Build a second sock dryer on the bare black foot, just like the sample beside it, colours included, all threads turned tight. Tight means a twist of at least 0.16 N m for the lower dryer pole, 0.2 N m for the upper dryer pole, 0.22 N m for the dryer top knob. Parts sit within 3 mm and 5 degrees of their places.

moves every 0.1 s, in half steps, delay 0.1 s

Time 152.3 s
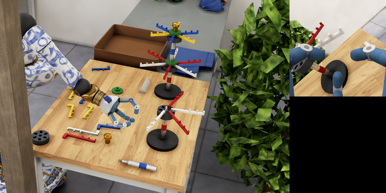C533 R504739574587533462456586475045t500469633i527516633m474515633e394663616

R443512487476472558500
R440518492479470557500
R441522499483468556500
R439524504487466555500
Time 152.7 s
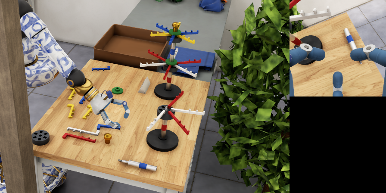C533 R491743571573561470434554448045t500469633i527516633m474515633e390653620

R438528510492464554500
R438532519497462551500
R440536527501462549500
R441540534505460548500e498526483
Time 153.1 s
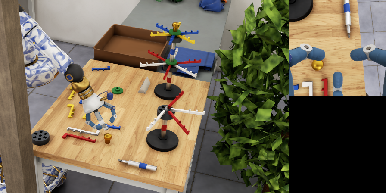C533 R477750573550584481435522427045t500469633i527516633m474515633e382655616

R442542538510458547500e506532483
R443544542514458546500e518534486
R446546545517458543500e525536487
R458546538515466534500e527536490
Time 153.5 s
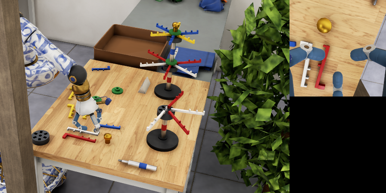C533 R462759582521598497456507411045t500469633i527516633m474515633e383661613

R471542526511478523500e523532491
R486526515507488512500
R497508505503496505500
hold
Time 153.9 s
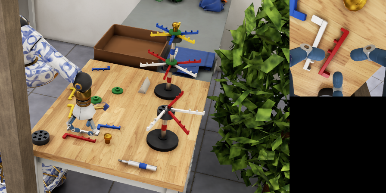C533 R455767588502600507472508404045t500469633i527516633m474515633e387667611

R502500500
hold
hold
R496526501500502500500t500504500i496497500m504498500
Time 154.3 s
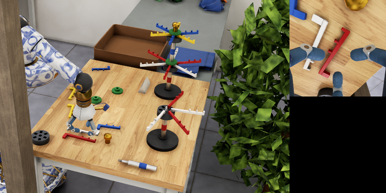C533 R455767588502600507472507404045t500469633i527516633m474515633e388667612

R492552500498502500500
R494556501i496497500m504498500
R498544501t500502499i499499499m501499499
R500532500t500506498i494497497m506496497
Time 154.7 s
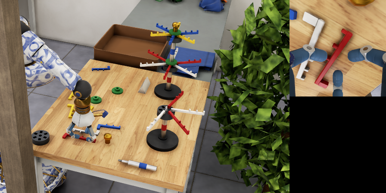C533 R454777588502600507471507405037t500473633i523513633m478513633e389671610

R500522500t500501499i498499499m502499499e501518494
R500512500t500504498i493496497m507496497
Rt500499501i502501502m498501502
Rt500499502
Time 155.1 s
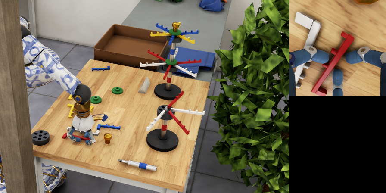C533 R454781588502600507471507405028t500476631i519510630m482510630e390674609

hold
Rt500502502i498499501m502499501
Rt500505501i496498501m504498501
Rt500506500
Rt500505499i496498500m504498500
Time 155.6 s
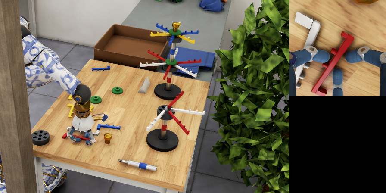C533 R454781587502600507471507405028t500477633i519511632m481511632e390674609

R500502502t500504499i496498500m504498500
Rt500503500i496498501m504498501
Rt500503501i496498501m504498501
Rt500504500m504498500
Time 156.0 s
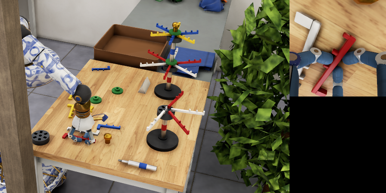C533 R454781588502600506471506405017t500483632i515508632m486508632e390674609

Rt500499500i496498500m502499500
Ri496497500m499500500
Ri496497500
Rt500501499i500499500m500499500
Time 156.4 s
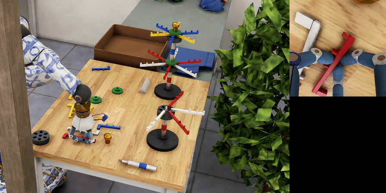C533 R454781588502600506471506405013t500483633i511507632m488507632e390674609

Rt500506497i496497497m506496497
Rt500511494i491494492m512493492
Rt500513492i486492488m515491488
Ri488491489m511491490
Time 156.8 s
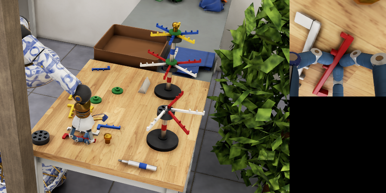C533 R454781588502600506471507405008t500484632i508506631m492507631e390674609

Rt500513493i490490491m509490492
Ri489491490m510491491
Rt500512493
R500500500
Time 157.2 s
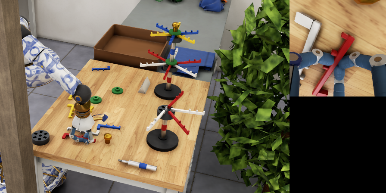C533 R454781588502600506471507405005t500485632i506506631m494507630e390674609

R500492500
R500482500
R500466500i489490489m510490489
R502450499500502498500
